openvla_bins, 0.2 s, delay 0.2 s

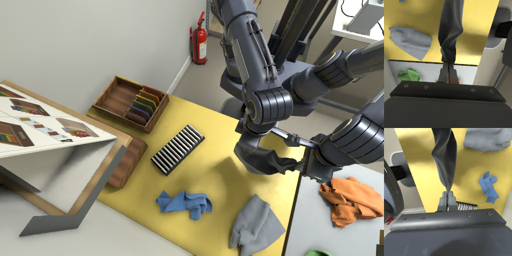R 171 48 580, 4 41 91, -47 81 -35, 3. L 327 115 541, 4 41 91, 44 -83 36, 3. Base. Camera 801, -4 -42 -91

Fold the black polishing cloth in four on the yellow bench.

126 127 123 128 127 127 12 126 127 124 128 127 126 12 128 128 128
